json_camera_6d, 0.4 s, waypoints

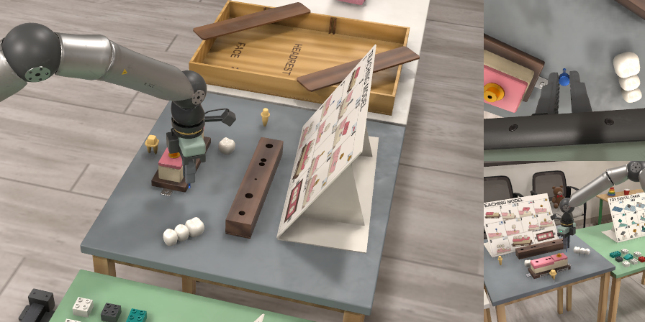R -116 30 1768, -3 78 62, 29 60 -74, 12. Base. Camera 1979, 3 -79 -62
{"arm": {"position": [-0.116, 0.030, 1.768], "rotation": [0.957, -0.158, 0.245, 0.290, 0.602, -0.744], "gripper": 0.012}, "base": [0.000, 0.000, 0.000]}

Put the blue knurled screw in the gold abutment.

{"arm": {"position": [-0.141, -0.043, 1.785], "rotation": [0.875, -0.281, 0.395, 0.484, 0.554, -0.677], "gripper": 0.000}, "base": [0.000, 0.000, 0.000]}
